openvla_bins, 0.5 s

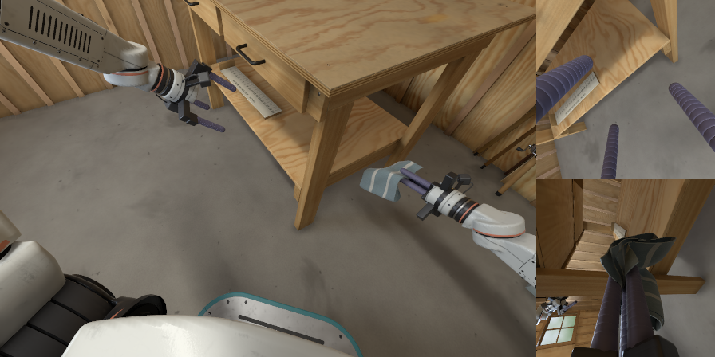R 406 -11 704, -49 -53 69, 81 2 59, 10. L -137 -199 660, 61 14 78, 13 95 -27, 116. Camera 1048, 0 -60 -80

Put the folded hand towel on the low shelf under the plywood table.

122 120 137 128 128 128 12 128 128 128 128 128 128 254
